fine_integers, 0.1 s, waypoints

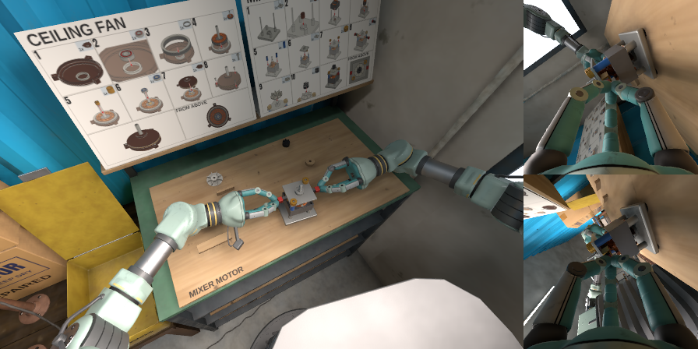R 502 -110 102, -8 98 -20, -86 -17 -49, 0, tips 0 -7 147, 7 4 148, -6 3 146. L 489 45 101, 9 -97 -21, -2 21 -98, 0, tips 0 8 147, 6 -3 147, -6 -3 147. Base. Camera 186 145 683, 56 -13 -82, -24 -97 -1
50201,-10979,10195,-16360,8613,8045,0,0,-729,14717,661,382,14780,-554,330,14575,48926,4518,10059,-1080,23963,-19388,0,0,787,14747,618,-251,14675,-587,-268,14666,0,0,0

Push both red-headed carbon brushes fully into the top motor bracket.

49994,-9283,9995,-16417,8659,8100,5738,0,2941,11579,-3627,-2007,9809,3423,-1896,10119,48985,3063,10059,-1019,24016,-19378,0,0,272,14514,71,9,14437,-88,-90,14377,55,7,-2
